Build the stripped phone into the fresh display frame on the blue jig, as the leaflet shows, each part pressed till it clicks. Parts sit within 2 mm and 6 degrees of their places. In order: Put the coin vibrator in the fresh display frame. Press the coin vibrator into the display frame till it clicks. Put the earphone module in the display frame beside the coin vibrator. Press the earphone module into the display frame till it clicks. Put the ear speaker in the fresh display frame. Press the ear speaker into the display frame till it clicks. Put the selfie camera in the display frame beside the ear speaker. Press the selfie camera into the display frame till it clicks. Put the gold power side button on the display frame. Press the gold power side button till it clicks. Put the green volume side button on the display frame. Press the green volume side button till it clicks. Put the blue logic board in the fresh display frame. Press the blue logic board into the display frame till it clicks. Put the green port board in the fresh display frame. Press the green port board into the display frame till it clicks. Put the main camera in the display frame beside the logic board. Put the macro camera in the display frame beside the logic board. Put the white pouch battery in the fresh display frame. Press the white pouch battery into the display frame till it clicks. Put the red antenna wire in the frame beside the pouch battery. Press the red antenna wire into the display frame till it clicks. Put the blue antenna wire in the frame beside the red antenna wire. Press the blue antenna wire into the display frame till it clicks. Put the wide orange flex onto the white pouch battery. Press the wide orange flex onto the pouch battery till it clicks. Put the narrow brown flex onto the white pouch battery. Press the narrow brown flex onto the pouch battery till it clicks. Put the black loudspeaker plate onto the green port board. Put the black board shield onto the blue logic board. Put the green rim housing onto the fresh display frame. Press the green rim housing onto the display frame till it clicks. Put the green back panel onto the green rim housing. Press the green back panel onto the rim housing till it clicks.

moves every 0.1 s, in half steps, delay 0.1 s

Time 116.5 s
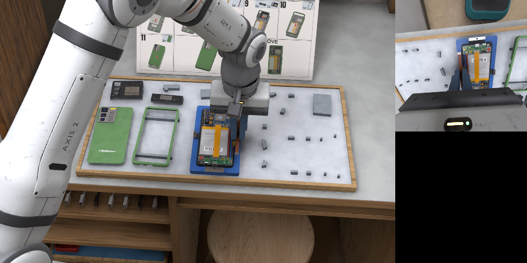C546 R518720455500600499400500508006e476595403

R481512502
R494508501
R498504501500498500500
R500500500
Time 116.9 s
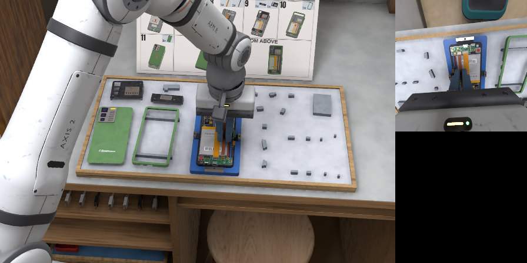C546 R512722455499600500400499508006e474595404

hold
hold
R500502500
R500506500
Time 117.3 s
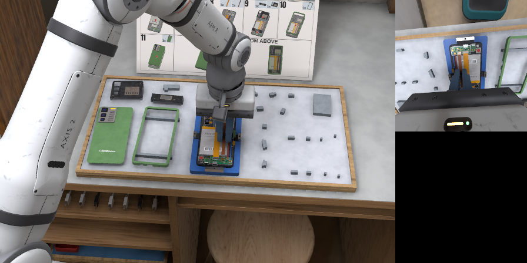C546 R512722455500600499400500507006e474595405

R500508500
R500506500500500500510
R500502500500500500505
hold
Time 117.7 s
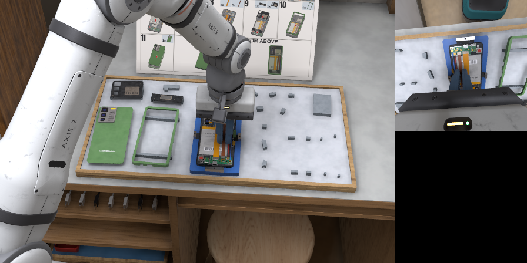C546 R512724455499600499400500507006e475596405

hold
hold
R500496500
R500494500500500500489
R500494500
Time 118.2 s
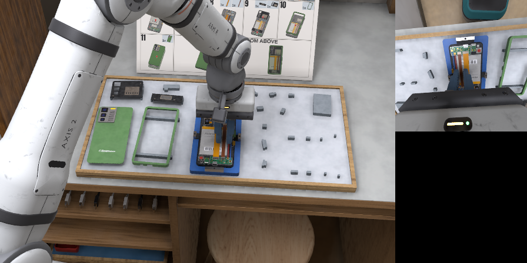C546 R512723456500600499400500507006e475596405

hold
hold
hold
R499506498
R499514498
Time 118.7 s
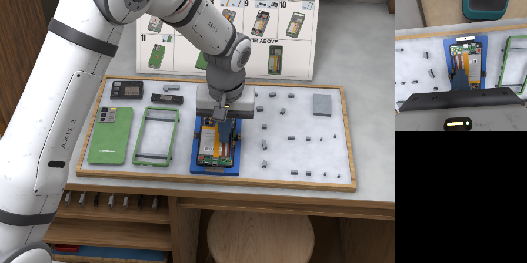C546 R512723456500600499400500507000e474595405

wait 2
R500506500
hold
R500504500
R500496500
R498486501500500500540
